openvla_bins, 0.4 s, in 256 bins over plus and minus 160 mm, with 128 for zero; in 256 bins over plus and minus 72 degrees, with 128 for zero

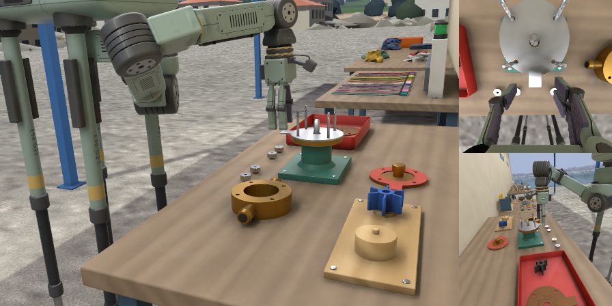R 131 -82 1044, 8 96 26, -43 27 -86, 68. Base. Camera 350, -5 -96 -29

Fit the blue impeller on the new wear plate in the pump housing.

137 74 84 130 138 132 145 128 128 128
